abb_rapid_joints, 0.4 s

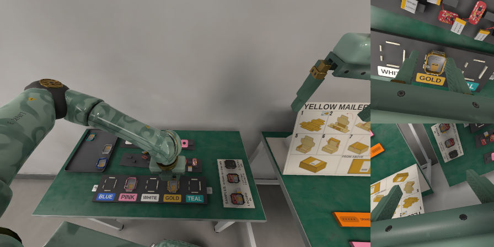R joints 129 48 -95 111 -107 124 -159, 410 -213 399, 0 0 -100, 0 100 0, 110. L joints 88 32 -115 120 90 -82 -51, 345 119 50, 0 0 -100, 19 -98 0, 46. Torso joints 328. Base. Camera 147 17 583, 66 15 -74, 22 -98 0
T_ROB_R: MoveAbsJ [128.7,48.0,-94.8,110.7,-106.9,124.2,-159.2], vmax, fine, tool0;
T_ROB_R: g_MoveTo 110.0;
T_ROB_L: MoveAbsJ [88.3,32.2,-115.1,120.4,90.5,-81.6,-51.4], vmax, fine, tool0;
T_ROB_L: g_MoveTo 46.2;
Set_torso [328.4];
Set_base [0.0,0.0,0.0];

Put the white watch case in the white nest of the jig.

T_ROB_L: MoveAbsJ [92.2,49.9,-115.6,123.7,92.9,-80.4,-67.6], vmax, fine, tool0;
T_ROB_L: g_MoveTo 43.2;
Set_base [-0.1,0.1,0.0];
